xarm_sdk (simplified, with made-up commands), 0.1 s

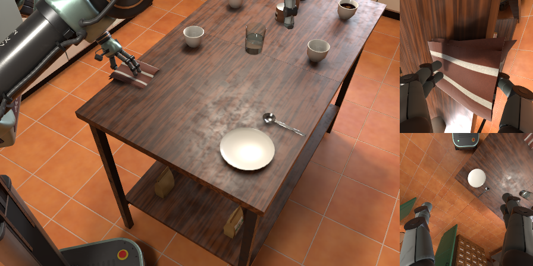R 623 -14 591, 0 0 -100, 0 100 0, 126, tips 0 -75 146, 12 74 147, -12 74 147. L 313 559 -2, 43 -43 -80, -56 56 -60, 89, tips 0 54 145, 12 -53 147, -12 -52 146. Camera 357 -608 951, 13 64 -76, 98 -21 -1
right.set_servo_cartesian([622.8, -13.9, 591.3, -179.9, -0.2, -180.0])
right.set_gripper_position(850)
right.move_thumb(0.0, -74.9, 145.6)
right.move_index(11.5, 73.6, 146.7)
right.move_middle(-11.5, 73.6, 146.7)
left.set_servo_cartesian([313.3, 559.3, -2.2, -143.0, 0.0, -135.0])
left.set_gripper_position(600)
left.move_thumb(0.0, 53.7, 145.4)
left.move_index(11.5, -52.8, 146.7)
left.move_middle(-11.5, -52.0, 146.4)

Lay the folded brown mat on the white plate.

right.set_servo_cartesian([622.8, -13.9, 591.5, -179.8, -0.1, -180.0])
left.set_servo_cartesian([311.7, 562.1, 4.2, -143.0, 0.0, -135.0])
left.set_gripper_position(549)
left.move_thumb(0.0, 50.3, 145.4)
left.move_index(11.5, -48.5, 146.7)
left.move_middle(-11.5, -47.5, 146.5)
